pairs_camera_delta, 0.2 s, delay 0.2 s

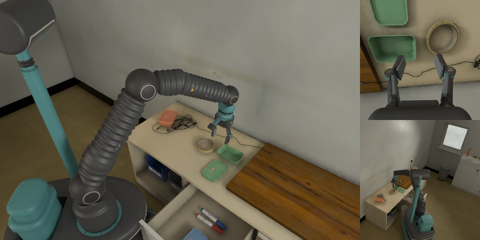R 185 79 1181, -5 77 64, -76 -44 48, 60. Camera 1282, -4 -79 -61

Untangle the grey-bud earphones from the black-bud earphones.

position x=-70 y=-47 z=+50 rotation rx=-3.2 ry=-0.3 rz=-2.4
